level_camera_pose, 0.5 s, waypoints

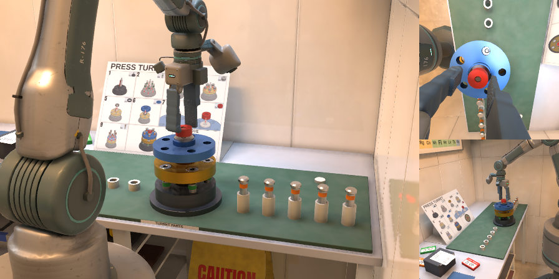R -52 349 1102, 0 100 1, 56 -1 83, 52. Base. Camera 556, 0 34 94, 100 1 0
R487587526500600501556499583052 B500500500

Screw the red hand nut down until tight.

R481588526500600500449500586052
